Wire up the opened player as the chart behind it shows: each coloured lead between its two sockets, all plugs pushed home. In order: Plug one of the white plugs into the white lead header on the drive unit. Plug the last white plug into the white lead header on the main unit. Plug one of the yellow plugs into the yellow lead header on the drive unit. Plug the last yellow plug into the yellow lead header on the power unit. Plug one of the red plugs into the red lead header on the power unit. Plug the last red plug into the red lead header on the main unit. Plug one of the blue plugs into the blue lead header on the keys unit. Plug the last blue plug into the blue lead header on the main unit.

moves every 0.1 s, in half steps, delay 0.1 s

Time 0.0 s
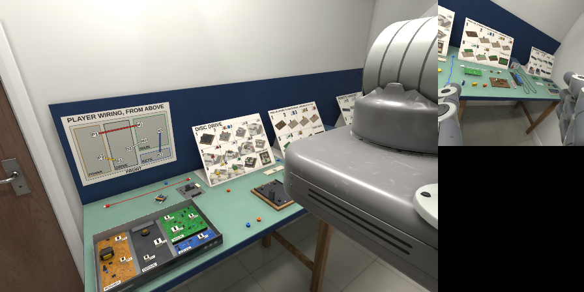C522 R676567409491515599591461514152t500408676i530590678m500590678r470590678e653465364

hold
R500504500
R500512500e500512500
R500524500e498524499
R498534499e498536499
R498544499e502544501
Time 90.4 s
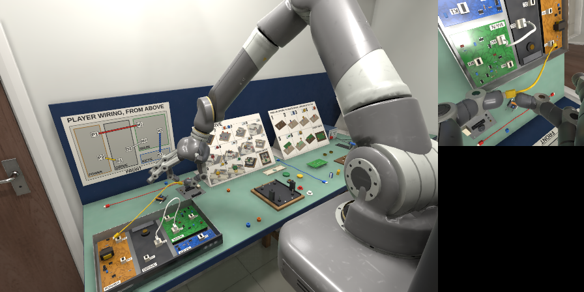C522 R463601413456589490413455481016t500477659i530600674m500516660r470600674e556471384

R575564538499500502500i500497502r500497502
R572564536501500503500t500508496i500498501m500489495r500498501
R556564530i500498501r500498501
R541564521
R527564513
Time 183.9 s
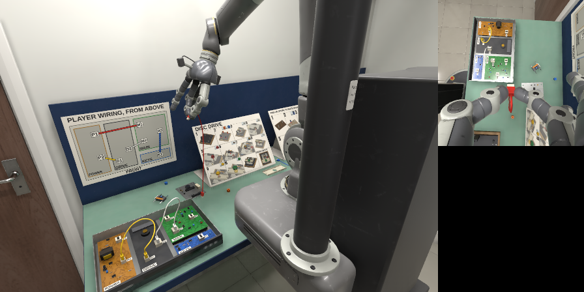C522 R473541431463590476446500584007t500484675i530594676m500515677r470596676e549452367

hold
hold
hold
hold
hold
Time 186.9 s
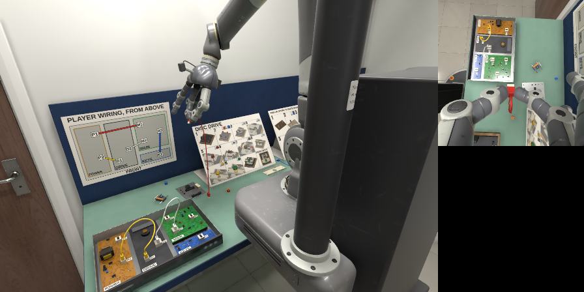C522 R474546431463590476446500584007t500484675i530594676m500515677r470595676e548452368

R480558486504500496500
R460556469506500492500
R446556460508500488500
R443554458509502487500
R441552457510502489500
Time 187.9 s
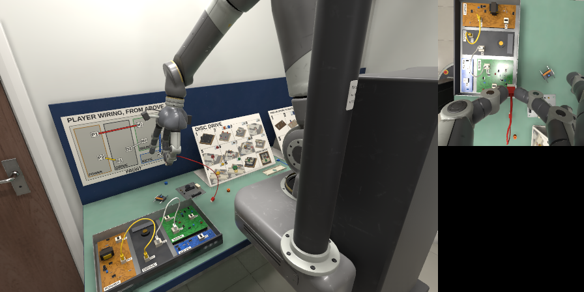C522 R450578414480597486446501584007t500484675i530594676m500515677r470595676e533455380

R441550453513498487500
R441552453514498485500
R440550450515500483500
R441550448519498480500
R442548446521498479500
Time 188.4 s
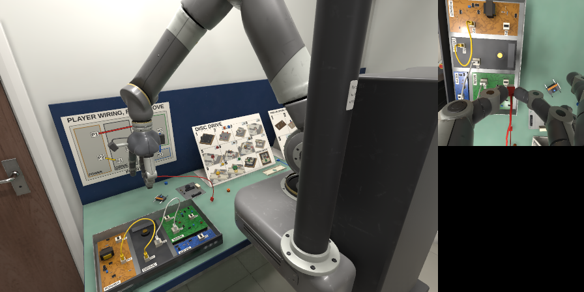C522 R434592402495600497446499584007t500484675i530594676m500515677r470595676e513463383

R440548445522498478500
R442548446522498478500
R444550447521498477500
R451548455519498480500
R460548464514498485500
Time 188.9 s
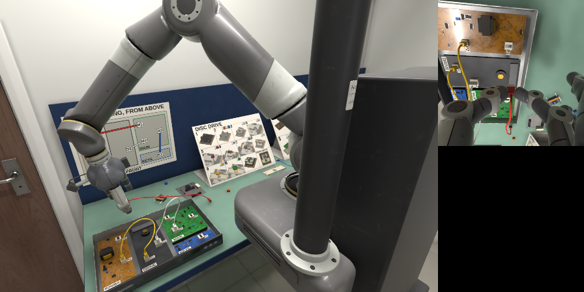C522 R419606387517597517444496583007t500484675i530594676m500515677r470595676e486479373

R473546478508498493500
R483546485504498497500
R487542491
R490538493
R495522497
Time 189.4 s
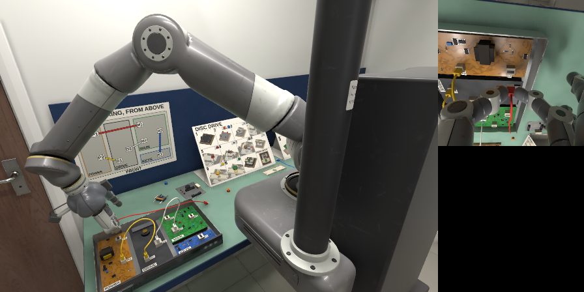C522 R411619381524594524443494582007t500484675i530594676m500515677r470595676e473494366

R498506499
hold
hold
R497508496503500499500
R494514495505502498500
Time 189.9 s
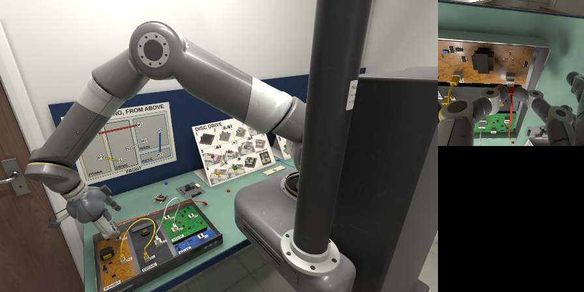C522 R410622381524594524442494582007t500484675i530594676m500515677r470595676e472496366

R497514496
R502508501
R506506505
R506506505
R504506502
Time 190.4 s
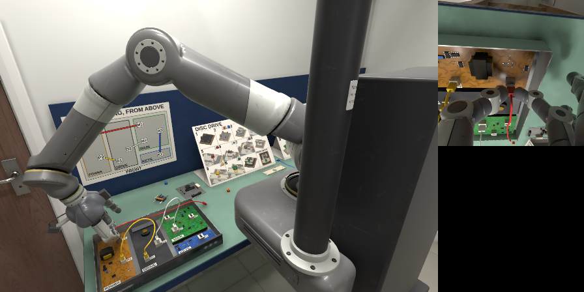C522 R410624381525593526443492582007t500484675i530594676m500515677r470595676e470498365

R502508501
R502510501
R500512500
hold
hold
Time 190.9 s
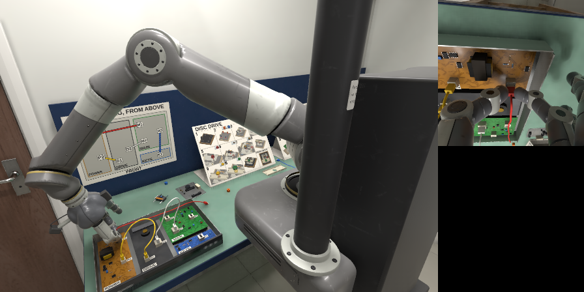C522 R410626381525593526443492582007t500484675i530594676m500514677r470595676e470499365

hold
R502510501
R502514501
R502516501
R502514501
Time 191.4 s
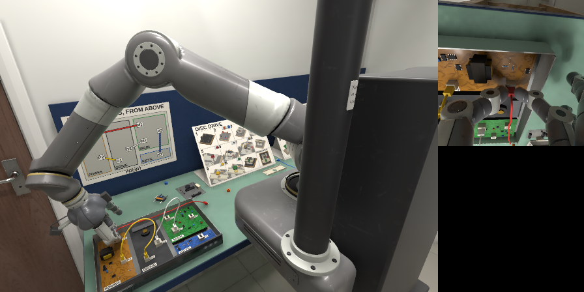C522 R410627381525593526443492582007t500484675i530594676m500515677r470595676e470500365

hold
hold
R502508501
R502504501
R502500501
R502498501
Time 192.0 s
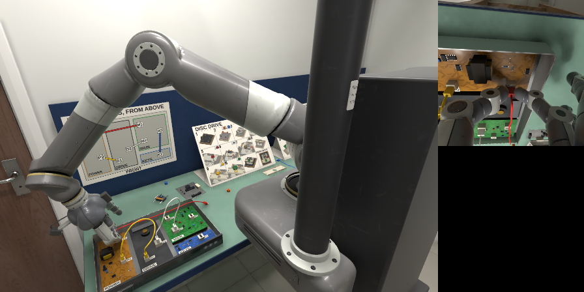C522 R410627380525593526443492582007t500484675i530594676m500515677r470595676e470500365

R500498500
R500498500
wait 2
R500500500
Rt500514495m500476489
Rt500505498m500491497
R500502500t500499500m500501500
Rt500498500m500502500
Rt500497500m500503500
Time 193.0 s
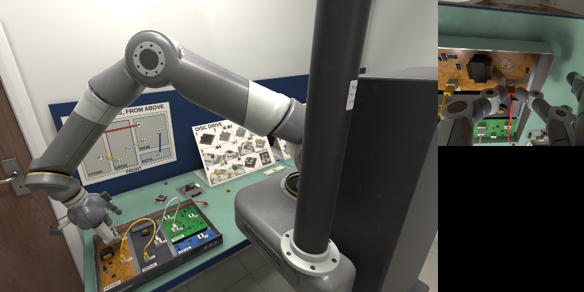C522 R410626381525593526443492582010t500483675i530594676m500516678r470595676e470499365

Rt500496500m500503500
R502500501t500494500i500514493m500505500r500514492
Ri500517491r500520489
Ri500517490r500520488
Ri500516489r500516489
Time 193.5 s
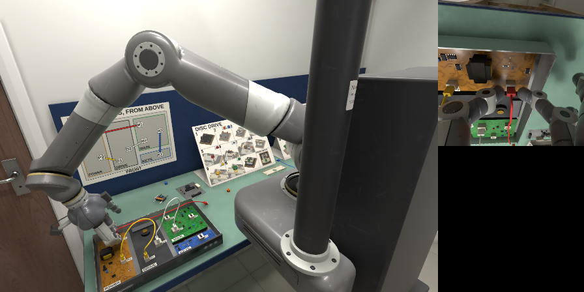C522 R410627381525593526443492582021t500477675i530605671m500521678r470607670e470499365

R500498500t500498500i500513490m500502500r500510492
R497484496i500510492r500507494
R494466495t500495500m500505500
R487452491t500493500m500507500r500504496
R483448489t500496500m500504500
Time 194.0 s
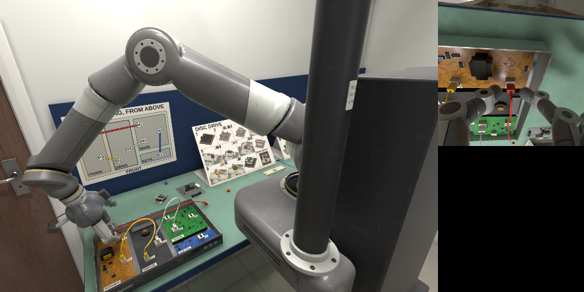C522 R409623380525593526443492582027t500474676i530623658m500524678r470622660e471498364

R483452489t500493500i500501499m500507500
R487464491r500504496
R494480495
R498494499
hold
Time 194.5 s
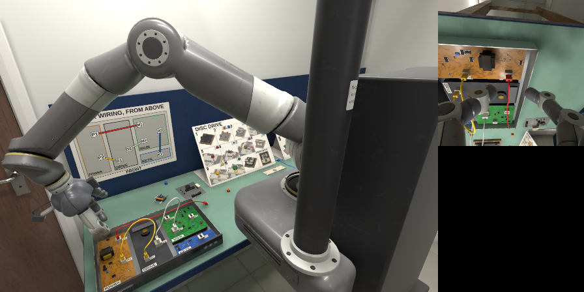C522 R406612377525593526443492582044t500465676i530624657m500533678r470622660e472495363

hold
R512494524501498498500m500499500r500503497
R529488550504498496500t500504500i500498502m500494499r500502498
R545486572505498494500t500503500i500501500m500497500r500503497
R556488580505496494500t500506499i500498502m500492498r500502498
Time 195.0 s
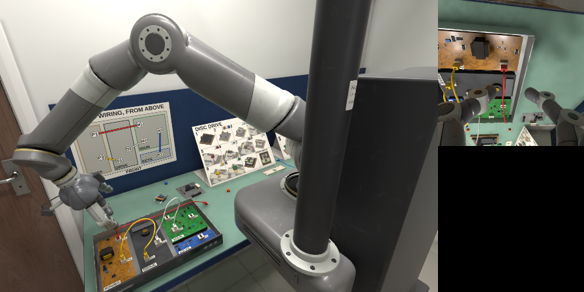C522 R410610385526592528442492581041t500466676i530624657m500531678r470621660e474493364

R572492579505496494500t500502500i500500499m500499500r500504496
R590498574506496492500t500505499i500499501m500493499r500503498
R598502567507496490500t500502500i500503497m500500501r500504496
R600506564507496490500t500503499i500503497m500495499r500503497
R602506564507496490500t500510498i500499501m500486496r500497503
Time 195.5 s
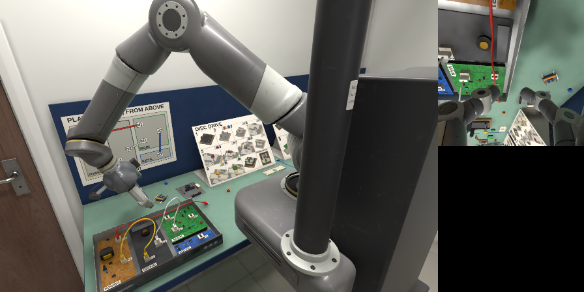C522 R433610405531589534438492578031t500471675i530621660m500525677r470623659e482483370

R601506566507498490500t500503501i500504497m500498501r500502499
R597510562504498491500t500502501
R590518556504498493500t500500501i500503497m500500501r500501499e520486523
R579528544503498495500t500500501i500503497m500502501r500501499
R565536535i500504497r500502498
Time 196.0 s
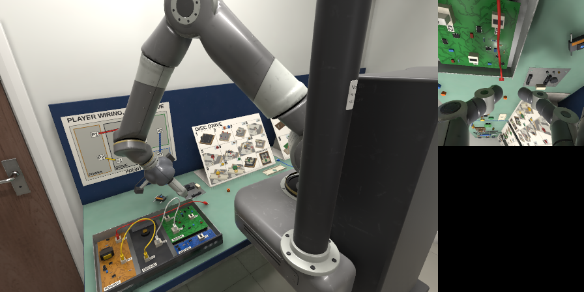C522 R459613422537584539435493576022t500475675i530621660m500520677r470622659e490476375

R556542526503500499500r500503497
R551546523i500503497
R545542518i500501499r500503497
R535534515
R521518508r500504496
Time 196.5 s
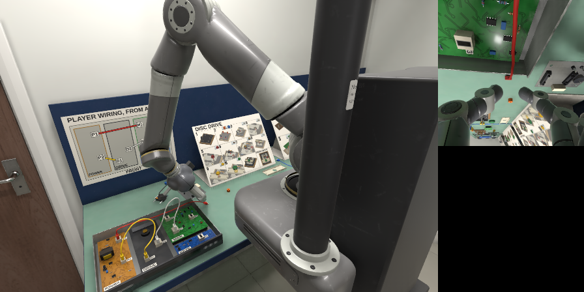C522 R473625429537584540435493576024t500475676i530625657m500522678r470622659e488479379

hold
R500498500500500500500
hold
R500504500
R503516504503500499500
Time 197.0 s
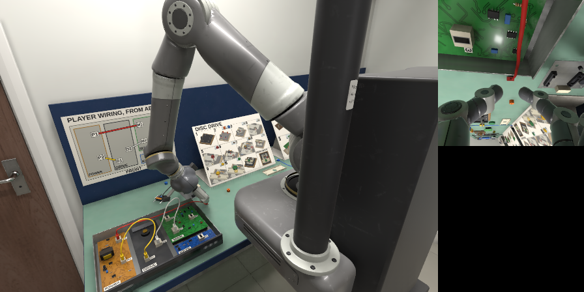C522 R475626429537584540435493576024t500475676i530625657m500522678r470622659e487480379

R504526506
R504528506503502499500
R504524504
R505522503502500501500
R504518504
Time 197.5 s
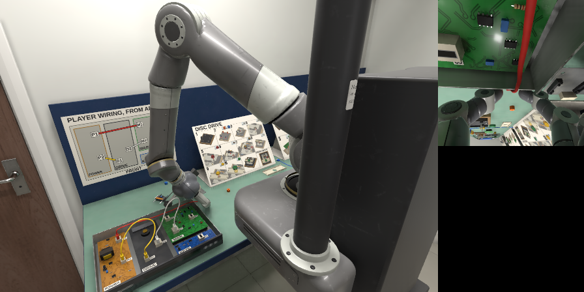C522 R476633431539583541436492576024t500475676i530625657m500522678r470622659e483485380

hold
Rt500504500m500496500r500503498
R501506503m500495500
Rt500504500m500495500
Rt500504500m500495500
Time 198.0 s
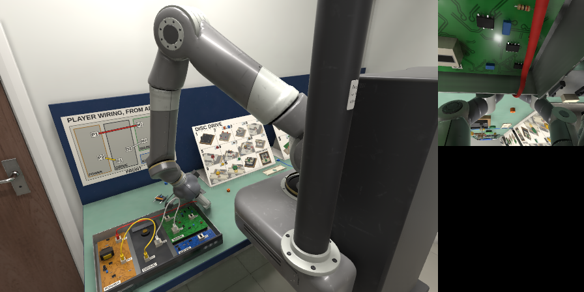C522 R477634431539582541436492576018t500477676i530625657m500519678r470624658e482486380

Rt500504500m500495500
Rt500504500m500495500
Rt500504500m500495500
Rt500503499i500499501m500494498
Rt500511496i500494505m500483492r500494505
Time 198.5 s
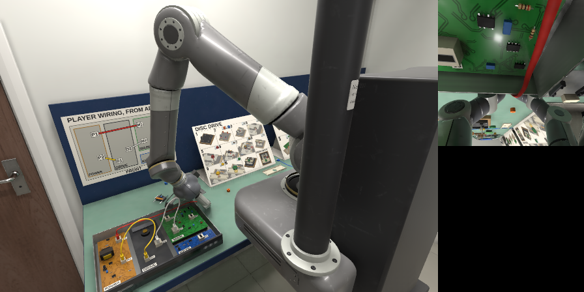C522 R477634431539582541436492576011t500479676i530625657m500514679r470625657e482486380

Rt500518492i500493506m500473485r500493506
Rt500521491i500492506m500471484r500492506
Ri500492506r500492506
R499500502i500492506r500492506
R497482501i500492505r500492505
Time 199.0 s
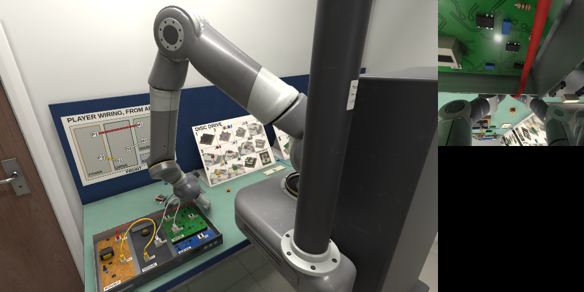C522 R477634431539582541436492576007t500481675i530614665m500512677r470614665e481486380

R496462498t500517493i500492505m500475487r500492505
R496452496t500512496i500492505m500483493r500492505
R497456496t500508497i500492505m500488495r500492505
R498474499i500492505r500492504
Rt500509497i500493504r500492504
